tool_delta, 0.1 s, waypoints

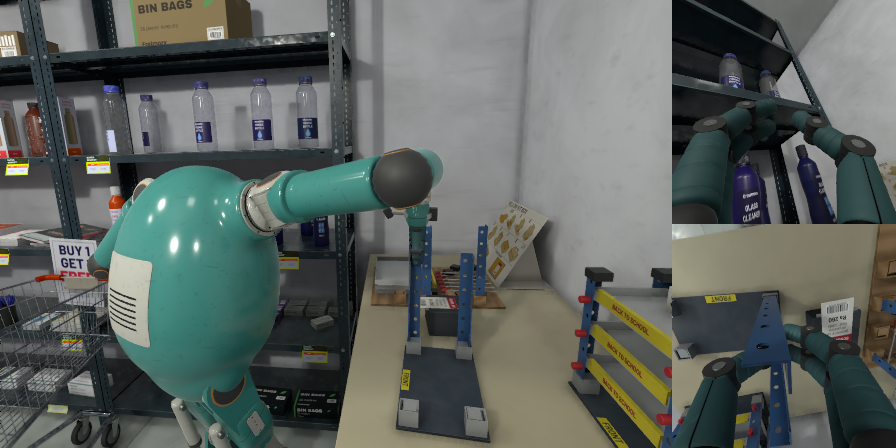R 191 288 891, 0 100 9, 24 -9 97, 0, tips 0 -8 144, 12 5 146, -12 5 146. L -362 218 1300, 50 -83 25, 74 27 -61, 15, tips 0 17 145, 12 -15 146, -12 -15 146. Base. Camera 539, -1 21 98, 100 3 0

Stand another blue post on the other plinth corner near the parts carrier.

R500498519501500499500t500523485i500481490m500482490 L500499500499499501501t500500500i500500500m500500500 B500500500
